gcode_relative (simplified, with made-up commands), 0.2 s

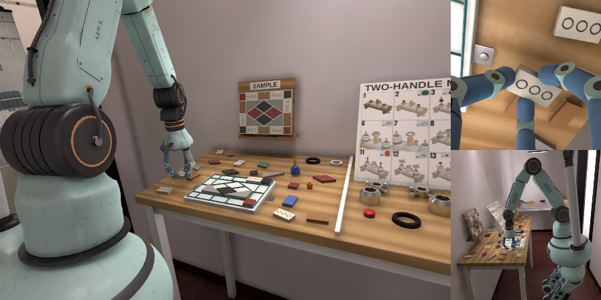R 342 93 47, 1 1 -100, 23 97 1, 26, tips 0 -19 146, 19 11 146, -19 11 146. Base. Camera -230 -426 348, 81 49 -30, 49 -87 -11

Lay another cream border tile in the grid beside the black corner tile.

G91 G1 X1.6 Y-24.6 Z7.8 A0.1 B0.1 C-7.7 S11.0
